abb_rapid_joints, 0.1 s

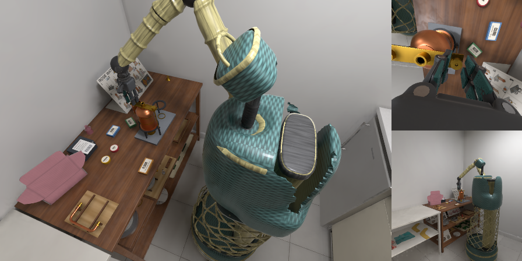R joints 148 14 14 107 -28 -47 125, 712 -201 286, 0 0 -100, 98 -18 0, 32. Torso joints 669. Base. Camera 52 490 1091, 23 -58 -78, -94 -35 -1
MoveAbsJ [147.7,14.0,14.5,107.5,-27.6,-46.6,125.4], vmax, fine, tool0;
g_MoveTo 31.9;
Set_torso [669.2];
Set_base [0.0,0.0,0.0];

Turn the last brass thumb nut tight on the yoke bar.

MoveAbsJ [146.0,19.7,19.7,107.5,-36.3,-50.0,106.1], vmax, fine, tool0;
Set_base [0.1,0.0,0.0];
